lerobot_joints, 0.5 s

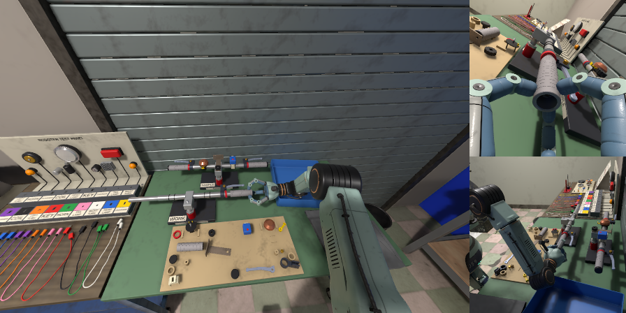R joints 12 64 78 78 94 -63, 532 130 112, -3 100 -7, 100 3 4, 26, tips 0 -23 130, 20 9 131, -15 11 130. Torso joints 279. Base. Camera 58 206 740, 77 -2 -64, -3 -100 0
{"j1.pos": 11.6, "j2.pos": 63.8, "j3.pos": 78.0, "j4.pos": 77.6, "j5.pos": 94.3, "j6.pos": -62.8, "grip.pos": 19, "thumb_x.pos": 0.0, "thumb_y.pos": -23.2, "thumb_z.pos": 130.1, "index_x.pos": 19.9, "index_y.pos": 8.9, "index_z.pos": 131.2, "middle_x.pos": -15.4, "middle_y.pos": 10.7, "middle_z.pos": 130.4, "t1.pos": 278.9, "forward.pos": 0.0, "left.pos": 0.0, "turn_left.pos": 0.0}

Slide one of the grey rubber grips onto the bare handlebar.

{"j1.pos": 10.5, "j2.pos": 63.6, "j3.pos": 78.8, "j4.pos": 78.5, "j5.pos": 93.7, "j6.pos": -3.4, "grip.pos": 8, "thumb_x.pos": 0.0, "thumb_y.pos": -14.2, "thumb_z.pos": 127.0, "index_x.pos": 3.0, "index_y.pos": 3.3, "index_z.pos": 122.0, "middle_x.pos": -5.8, "middle_y.pos": 1.0, "middle_z.pos": 123.1, "t1.pos": 279.1, "forward.pos": 0.0, "left.pos": 0.1, "turn_left.pos": 0.0}
